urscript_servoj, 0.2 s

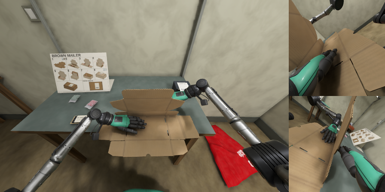R joints 50 30 -32 73 87 -83 -69, 547 -135 841, 0 18 -98, 4 98 18, 29, tips 56 104 74, 27 143 97, 5 153 102, -18 145 98, -39 122 87. L joints 15 30 -17 102 75 -74 -64, 430 113 765, 5 -22 -98, -15 96 -22, 31, tips 55 -104 75, 27 -144 96, 4 -155 100, -18 -145 97, -39 -121 88. Torso joints 238. Base. Camera 144 4 1298, 75 4 -66, 4 -100 -1
servoj([0.8670, 0.5150, -0.5525, 1.2723, 1.5152, -1.4551, -1.2070]) # right
rq_move(178) # right
set_thumb([0.056, 0.104, 0.074]) # right
set_index([0.027, 0.143, 0.097]) # right
set_middle([0.005, 0.153, 0.102]) # right
set_ring([-0.018, 0.145, 0.098]) # right
set_little([-0.039, 0.122, 0.087]) # right
servoj([0.2628, 0.5268, -0.2976, 1.7790, 1.3028, -1.2839, -1.1096]) # left
rq_move(173) # left
set_thumb([0.055, -0.104, 0.075]) # left
set_index([0.027, -0.144, 0.096]) # left
set_middle([0.004, -0.155, 0.100]) # left
set_ring([-0.018, -0.145, 0.097]) # left
set_little([-0.039, -0.121, 0.088]) # left
set_torso([0.238])
set_base([0.000, 0.000, 0.0000])

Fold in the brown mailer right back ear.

servoj([0.9576, 0.4095, -0.5284, 0.9974, 1.5326, -1.4130, -1.2947]) # right
rq_move(174) # right
set_thumb([0.060, 0.102, 0.074]) # right
set_little([-0.040, 0.123, 0.084]) # right
servoj([0.2865, 0.5312, -0.3421, 1.7697, 1.2354, -1.3040, -1.0662]) # left
rq_move(212) # left
set_index([0.028, -0.138, 0.103]) # left
set_middle([0.004, -0.139, 0.114]) # left
set_ring([-0.016, -0.138, 0.104]) # left
set_little([-0.040, -0.123, 0.085]) # left
set_base([0.000, 0.000, 0.0002])
